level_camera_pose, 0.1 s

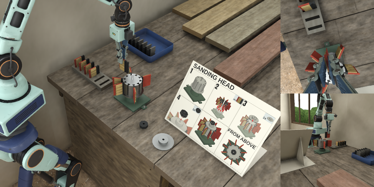R -58 897 1207, -2 100 1, 70 1 71, 8. Base. Camera 1105, 2 68 74, 100 -3 0
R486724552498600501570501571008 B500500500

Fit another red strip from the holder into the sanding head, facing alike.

R486725552498600501570501571000
